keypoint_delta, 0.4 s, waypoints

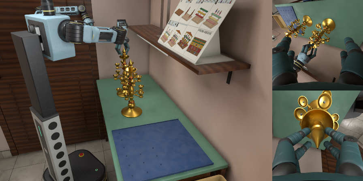R -112 423 1502, 0 100 0, -80 0 -59, 30, tips 18 -23 131, 19 23 131, -19 23 131, -19 -23 131. L -350 296 1598, 41 81 -43, -7 50 86, 112, tips 19 66 131, 19 -66 131, -19 -66 131, -19 66 131. Base. Camera 782, 0 45 89, 100 1 0

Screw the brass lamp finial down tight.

R501500500484500487515500512t500510497i500483495m500484495r500515495 L500500500500500500500500500 B500500500
